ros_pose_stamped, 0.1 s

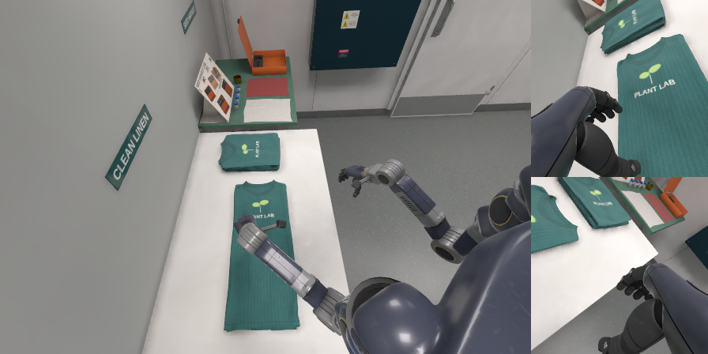R 490 -176 209, 1 3 -100, 100 -6 1, 73, tips 15 3 124, 21 90 125, 4 91 125, -13 91 122, -27 92 108. L 514 260 183, 0 -3 -100, -99 14 0, 73, tips 15 -3 125, 21 -91 126, 4 -91 125, -13 -91 122, -28 -92 108. Base. Camera 117 375 1030, 57 -27 -78, -48 -88 -5
right_pose: {position: {x: 0.4895, y: -0.1757, z: 0.2091}, orientation: {x: -0.727, y: -0.687, z: -0.016, w: 0.006}}
right_gripper: {position: 0.0727}
right_thumb: {thumb_x: 0.0149, thumb_y: 0.0029, thumb_z: 0.1243}
right_index: {index_x: 0.0215, index_y: 0.0903, index_z: 0.1253}
right_middle: {middle_x: 0.0038, middle_y: 0.0908, middle_z: 0.1251}
right_ring: {ring_x: -0.0130, ring_y: 0.0908, ring_z: 0.1217}
right_little: {little_x: -0.0271, little_y: 0.0916, little_z: 0.1083}
left_pose: {position: {x: 0.5143, y: 0.2599, z: 0.1830}, orientation: {x: 0.654, y: -0.756, z: 0.010, w: 0.011}}
left_gripper: {position: 0.0727}
left_thumb: {thumb_x: 0.0150, thumb_y: -0.0031, thumb_z: 0.1245}
left_index: {index_x: 0.0213, index_y: -0.0907, index_z: 0.1257}
left_middle: {middle_x: 0.0038, middle_y: -0.0908, middle_z: 0.1254}
left_ring: {ring_x: -0.0127, ring_y: -0.0914, ring_z: 0.1218}
left_little: {little_x: -0.0278, little_y: -0.0925, little_z: 0.1080}
base: {forward: 0.0000, left: 0.0000, turn_left: 0.000}

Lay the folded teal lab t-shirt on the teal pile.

right_pose: {position: {x: 0.4880, y: -0.1385, z: 0.2049}, orientation: {x: -0.736, y: -0.677, z: -0.021, w: 0.010}}
right_gripper: {position: 0.0738}
right_thumb: {thumb_x: 0.0149, thumb_y: 0.0025, thumb_z: 0.1243}
right_index: {index_x: 0.0215, index_y: 0.0912, index_z: 0.1253}
right_middle: {middle_x: 0.0038, middle_y: 0.0913, middle_z: 0.1251}
right_ring: {ring_x: -0.0130, ring_y: 0.0918, ring_z: 0.1217}
right_little: {little_x: -0.0272, little_y: 0.0930, little_z: 0.1082}
left_pose: {position: {x: 0.5215, y: 0.2644, z: 0.1711}, orientation: {x: 0.634, y: -0.773, z: 0.015, w: 0.018}}
left_gripper: {position: 0.0739}
left_thumb: {thumb_x: 0.0150, thumb_y: -0.0029, thumb_z: 0.1245}
left_index: {index_x: 0.0212, index_y: -0.0909, index_z: 0.1256}
left_middle: {middle_x: 0.0038, middle_y: -0.0911, middle_z: 0.1254}
left_ring: {ring_x: -0.0126, ring_y: -0.0917, ring_z: 0.1218}
left_little: {little_x: -0.0278, little_y: -0.0932, little_z: 0.1072}
base: {forward: 0.0000, left: 0.0001, turn_left: 0.000}
